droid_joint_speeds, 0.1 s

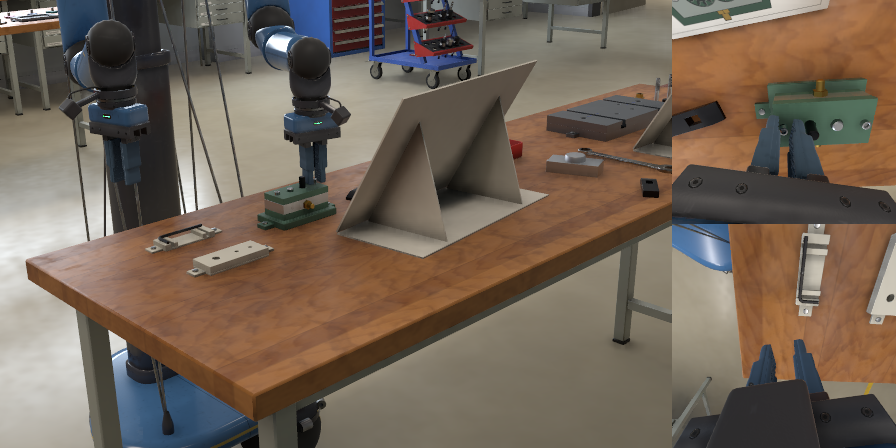R joints 21 0 111 0 -111 -125, 401 -341 132, 0 0 -100, 97 23 0, 24. L joints -27 18 76 0 -95 -168, 497 3 72, 0 1 -100, -26 -97 -1, 15. Torso joints 816. Base. Camera 1734 -1095 571, -69 64 -34, 69 73 -3

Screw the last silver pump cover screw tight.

[0.00, 0.00, 0.00, 0.00, 0.00, 0.00, 0.74, 0.00, 0.00, -0.01, 0.00, 0.00, 0.16, 0.75, 0.000, 0.000, 0.000, 0.00]
